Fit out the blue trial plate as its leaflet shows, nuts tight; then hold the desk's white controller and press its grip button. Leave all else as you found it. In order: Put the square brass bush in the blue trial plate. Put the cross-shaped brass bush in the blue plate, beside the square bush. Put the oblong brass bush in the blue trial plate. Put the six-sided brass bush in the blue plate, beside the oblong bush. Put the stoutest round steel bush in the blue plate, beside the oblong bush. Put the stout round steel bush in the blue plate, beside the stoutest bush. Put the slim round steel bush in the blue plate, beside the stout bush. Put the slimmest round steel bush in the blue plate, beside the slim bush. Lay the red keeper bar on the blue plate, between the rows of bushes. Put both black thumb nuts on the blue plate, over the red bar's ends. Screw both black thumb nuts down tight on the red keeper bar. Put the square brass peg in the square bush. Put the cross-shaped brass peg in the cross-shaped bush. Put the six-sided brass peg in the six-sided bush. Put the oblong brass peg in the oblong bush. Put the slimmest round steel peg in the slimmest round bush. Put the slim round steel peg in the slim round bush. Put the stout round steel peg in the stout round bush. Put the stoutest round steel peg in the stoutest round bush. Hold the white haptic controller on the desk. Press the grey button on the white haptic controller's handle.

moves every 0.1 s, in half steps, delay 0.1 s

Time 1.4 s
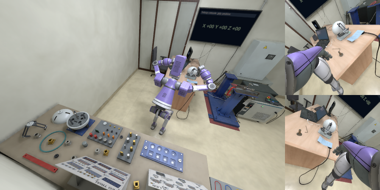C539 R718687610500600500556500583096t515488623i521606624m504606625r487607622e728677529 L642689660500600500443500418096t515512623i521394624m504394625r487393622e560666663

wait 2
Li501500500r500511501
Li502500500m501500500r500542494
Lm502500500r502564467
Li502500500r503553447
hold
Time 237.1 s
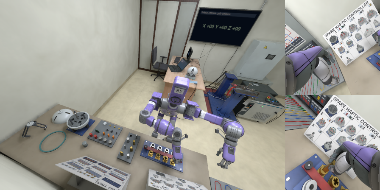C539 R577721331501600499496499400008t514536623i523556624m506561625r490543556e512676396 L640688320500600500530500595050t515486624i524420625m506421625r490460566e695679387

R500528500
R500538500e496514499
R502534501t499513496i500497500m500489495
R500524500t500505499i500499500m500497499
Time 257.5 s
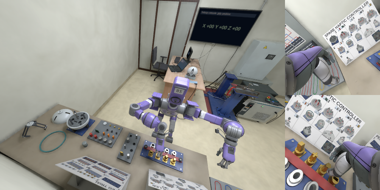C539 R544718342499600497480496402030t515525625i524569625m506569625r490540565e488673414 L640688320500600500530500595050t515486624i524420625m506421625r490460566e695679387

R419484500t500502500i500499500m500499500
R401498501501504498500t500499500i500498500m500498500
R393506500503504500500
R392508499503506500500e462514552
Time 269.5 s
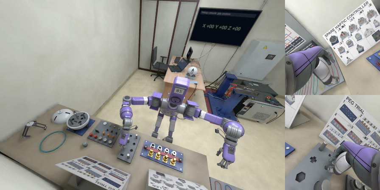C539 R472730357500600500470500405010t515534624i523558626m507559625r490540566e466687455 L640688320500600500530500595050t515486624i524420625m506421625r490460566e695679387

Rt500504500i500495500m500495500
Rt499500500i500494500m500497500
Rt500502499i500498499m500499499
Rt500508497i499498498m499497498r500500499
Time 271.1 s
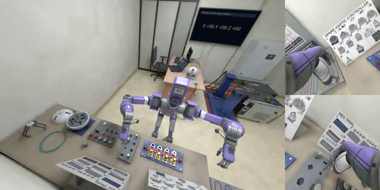C539 R476708357500600500470500405002t516538624i524554625m506556625r490541557e468679451 L640688320500600500530500595050t515486624i524420625m506421625r490460566e695679387

hold
hold
hold
R516490500
R535482498
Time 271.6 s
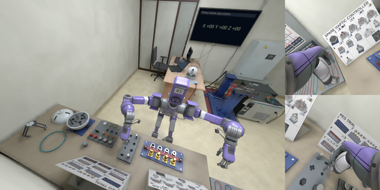C539 R477708357500600500470500405002t516538624i524553625m506556625r489542556e468679451 L640688320500600500530500595050t515486624i524420625m506421625r490460566e695679387

R565482494499500502500
R587490492
R603494492e514478465
R609494491e518472460
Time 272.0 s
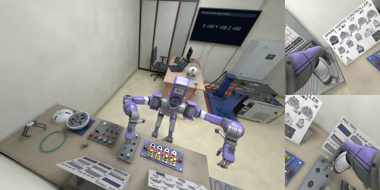C539 R491705356499600500470499405002t516538624i524553625m506556625r489542556e470676445 L640688320500600500530500595050t515486624i524420625m506421625r490460566e695679387

R611494491
R610494493498500499500
R611494491
R609496491497500500500e540470439
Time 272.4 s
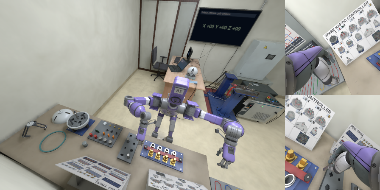C539 R514703354500600499470499405002t516538624i524553625m506556625r489542556e475670434 L640688320500600500530500595050t515486624i524420625m506421625r490460566e695679387

R611496491e549466434
R613494492e553476430
R613494492e558490424
R609494491e564488429
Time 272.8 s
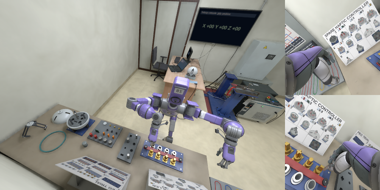C539 R536702352499600498469498405002t516538624i524553625m506556625r489542556e485665420 L640688320500600500530500595050t515486624i524420625m506421625r490460566e695679387

R609496491t499510496m500492496r500501500e572480435
R611492491497500500500e578476440
R611494491e586476444
R609498491e587482448
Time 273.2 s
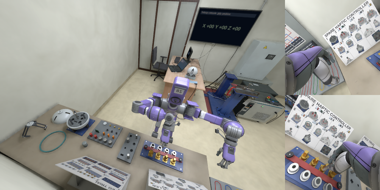C539 R559701350499600497469497405002t516537624i524553625m506556625r489543556e501661407 L640688320500600500530500595050t515486624i524420625m506421625r490460566e695679387

R603516492e584490455
R592534493497498500500
R566552495
R535560498
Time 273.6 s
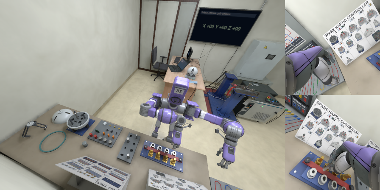C539 R580707348498600496470496405002t516537624i524553625m506556625r489543556e516661399 L640688320500600500530500595050t515486624i524420625m506421625r490460566e695679387

R513558500
R503544500
R500524500
hold
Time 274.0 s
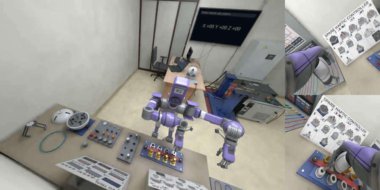C539 R582716348498600496470496405002t516537624i524553625m506556625r489543556e517666396 L640688320500600500530500595050t515486624i524420625m506421625r490460566e695679387

R500500500
hold
R498502499
R497506500498502499500
R497514503496502499500
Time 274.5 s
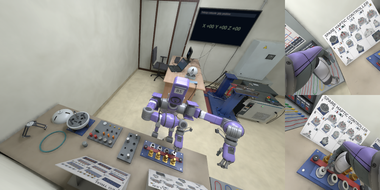C539 R582717348499600495470495405002t516537624i524553625m506556625r489543556e517666396 L640688320500600500530500595050t515486624i524420625m506421625r490460566e695679387

R499516502
R500516500
R500514500
R500512500
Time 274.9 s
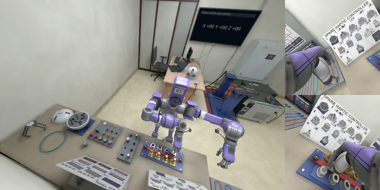C539 R582720348499600494469494405002t516537624i524553625m506556625r489543556e517668396 L640688320500600500530500595050t515486624i524420625m506421625r490460566e695679387

R500506500
R500502500
hold
hold
R500514500e503498500
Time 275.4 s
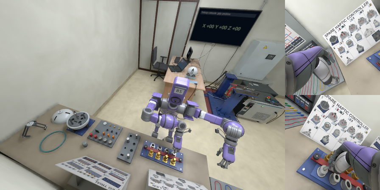C539 R582721348499600494469494405002t516537624i524553625m506556625r489543556e517669396 L640688320500600500530500595050t515486624i524420625m506421625r490460566e695679387

R500530500
R500538500
R500534500t499508498i499496499m500494497
R500522500t500502499i500499499m500498499
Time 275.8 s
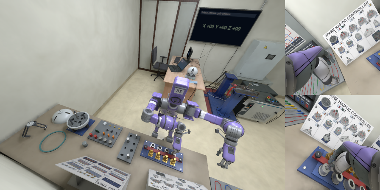C539 R582728348499600494469494405002t516537624i524553625m506556625r489543556e517671395 L640688320500600500530500595050t515486624i524420625m506421625r490460566e695679387

R500508500500502500500t500499500i500501500m500501500
Rt500499500m500501500
Rt500498500i500502500m500502500
Rt500497500i500503500m500502500
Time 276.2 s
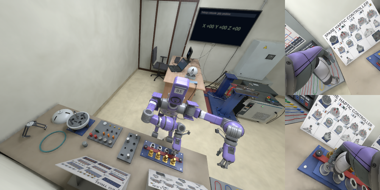C539 R582729348499600494469494405006t516536624i524555625m506558625r489543556e517672394 L640688320500600500530500595050t515486624i524420625m506421625r490460566e695679387

Rt500494500i500508500m500507500r500499501
Rt500493500i500511500m500508500r500499505
R500490500t500495500i499508500m500506500
R500472500m500502500r500499505
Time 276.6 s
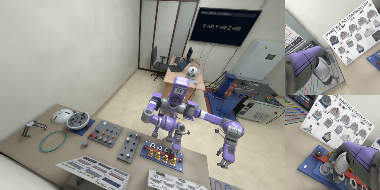C539 R582728348499600494469494405021t516529624i524565625m506565625r489542560e517671394 L640688320500600500530500595050t515486624i524420625m506421625r490460566e695679387

R499452502r500499505
R492442504
R477446509t499495501i500505501m500505500r501499503e478468521
R448464519
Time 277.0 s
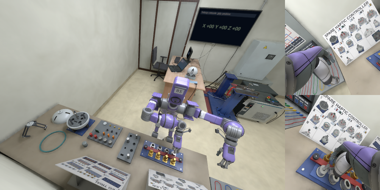C539 R580718349499600494469494405024t515528624i523567625m506566625r490541565e515666397 L640688320500600500530500595050t515486624i524420625m506421625r490460566e695679387

R423484530i500504500r500500501
R405498536503500500500t500498500r500500501
R398504538e406508560
R397508539503500500500e408508570
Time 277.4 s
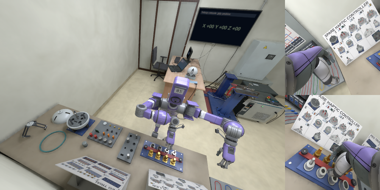C539 R562716356499600494469494405032t515524625i523570625m506570625r490540566e498667407 L640688320500600500530500595050t515486624i524420625m506421625r490460566e695679387

R397506539503500500500
R397506539504500501500
R398506538504500501500
R397508539
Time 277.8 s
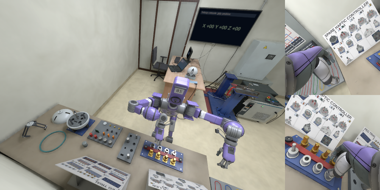C539 R541717364499600496469496405032t515523624i523570625m506570625r490540566e481671423 L640688320500600500530500595050t515486624i524420625m506421625r490460566e695679387

R397506539503500500500e434530604
R398506538504500498500e446530606
R397506539e455532611
R397508539504500501500e465534608
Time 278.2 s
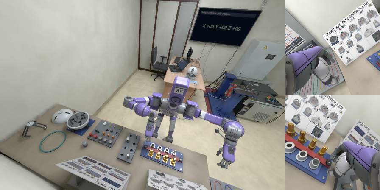C539 R520719372500600498469498405032t515523624i523570625m506570625r490540566e469678445 L640688320500600500530500595050t515486624i524420625m506421625r490460566e695679387

R401506538e475534602
R405504536e485534594
R420504530503500500500e493528575
R441504521e497520554
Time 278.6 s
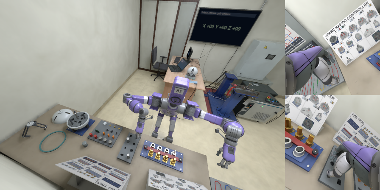C539 R501720380500600500469500405032t515523624i523570625m506570625r490540566e466684465 L640688320500600500530500595050t515486624i524420625m506421625r490460566e695679387

R463502513
R482500506
hold
hold
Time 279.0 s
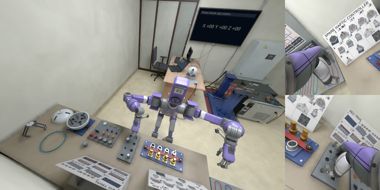C539 R496720382500600500469500405032t515523624i523570625m506570625r490540566e465686469 L640688320500600500530500595050t515486624i524420625m506421625r490460566e695679387

R500514500t500502500i500498500m500498500
R500528500t500504499i500499500m500498499
R502538501t501509498i500496499m500496498r500500498
R502536501t500503500i500496500m500496500r499500500
R500532500t500502501r500500501
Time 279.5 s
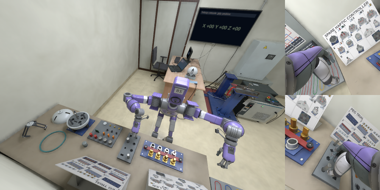C539 R496726382500600500469500405024t515529623i523568625m506567624r490540565e465688470 L640688320500600500530500595050t515486624i524420625m506421625r490460566e695679387

R500528500t499500501i500497501m500497501r500500501
Rt500503500i500496500m500496500
R500506500t500504500i500495500m500495500
Rt500504500i500495500m500495500
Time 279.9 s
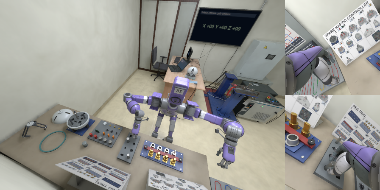C539 R496730382500600500469500405018t515530624i523563625m506563625r490540566e465689470 L640688320500600500530500595050t515486624i524420625m506421625r490460566e695679387

Rt500504500i500495500m500495500
Rt500504500i500495500m500495500
Rt500499500i500494500m500495500
Rt500504499i500498499m500498499
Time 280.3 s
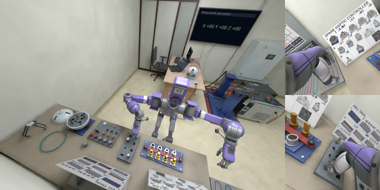C539 R496730382500600500469500405011t515533625i524558626m506558626r490540566e465689470 L640688320500600500530500595050t515486624i524420625m506421625r490460566e695679387

Rt501513495i499495497m500496497r500500498
R502498501t502523492i498494497m499494496r500500497
R500486500t502522492i498491497m499492496
R500472500m499491496r500500497
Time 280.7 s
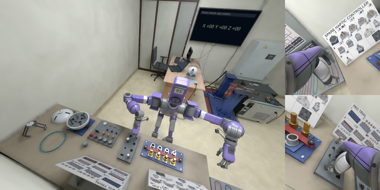C539 R496729382500600500469500405007t516536624i523558625m506558625r490540564e465689470 L640688320500600500530500595050t515486624i524420625m506421625r490460566e695679387

R500464500t502518493i498489495m500490495r500500497
R501458498
R500446500i498489496r500500497
R501434498
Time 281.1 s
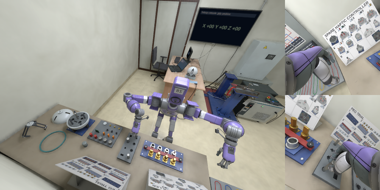C539 R497723382500600500469500405007t516536624i524558625m506558625r490540561e465687469 L640688320500600500530500595050t515486624i524420625m506421625r490460566e695679387

R505430497
R512434495t501518493r500501497
R519456493
R525478489
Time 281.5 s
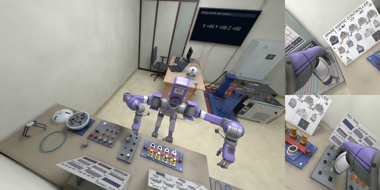C539 R498709381500600500469500405007t516536624i524558625m506558625r490541558e466682464 L640688320500600500530500595050t515486624i524420625m506421625r490460566e695679387

R519494493r500501499
hold
hold
R500500500
